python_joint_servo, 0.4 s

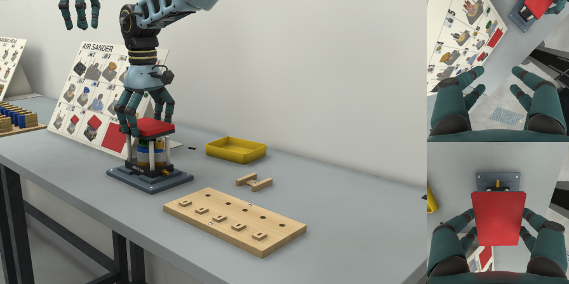R joints 69 27 -103 104 -115 74 83, 374 -50 1004, 1 0 -100, -100 -1 -1, 69, tips 18 -41 131, 19 44 131, -19 44 131, -19 -42 131. L joints 93 61 -90 129 -87 91 -74, 373 190 1214, 0 0 -100, -79 -61 0, 44, tips 19 30 131, 19 -30 131, -19 -31 131, -19 30 131. Torso joints 930. Base. Camera -198 -835 1258, 67 68 -29, 71 -70 -1
right.servo_j([1.205, 0.463, -1.795, 1.814, -2.009, 1.291, 1.443])
right.gripper.move(0.069)
right.move_thumb(0.018, -0.041, 0.131)
right.move_index(0.019, 0.044, 0.131)
right.move_middle(-0.019, 0.044, 0.131)
right.move_ring(-0.019, -0.042, 0.131)
left.servo_j([1.628, 1.058, -1.573, 2.245, -1.521, 1.590, -1.298])
left.gripper.move(0.044)
left.move_thumb(0.019, 0.030, 0.131)
left.move_index(0.019, -0.030, 0.131)
left.move_middle(-0.019, -0.031, 0.131)
left.move_ring(-0.019, 0.030, 0.131)
torso.move(0.930)
base.move(0.000, 0.000, 0.000)

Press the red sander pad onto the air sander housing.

right.servo_j([1.199, 0.454, -1.788, 1.777, -1.974, 1.290, 1.406])
right.gripper.move(0.054)
right.move_thumb(0.018, -0.012, 0.124)
right.move_index(0.019, -0.002, 0.118)
right.move_middle(-0.019, -0.001, 0.119)
right.move_ring(-0.019, 0.001, 0.119)
